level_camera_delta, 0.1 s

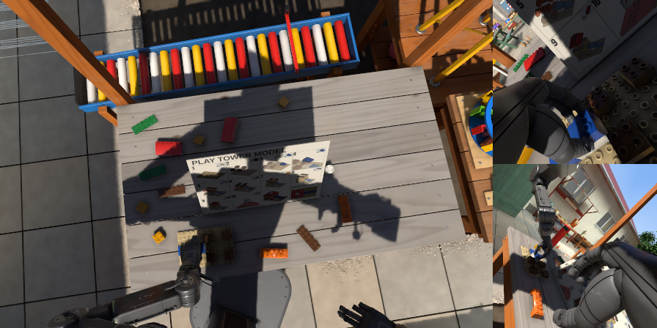R 294 941 -253, -44 87 22, -78 -49 38, 42, tips 13 12 104, 20 67 105, 5 67 105, -9 34 55, -18 33 50. L -146 1130 -94, 4 100 1, 13 0 -99, 25, tips 14 -20 104, 24 -57 105, 7 -57 104, -9 -36 47, -18 -35 43. Base. Camera 1933, 1 98 17, 100 -1 0

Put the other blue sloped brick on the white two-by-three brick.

R500500501500500500501t500500500i500501500r500500499l500500500 L500506499499500500486t505457477i493522492m498521491r500500500l500500500 B500500500
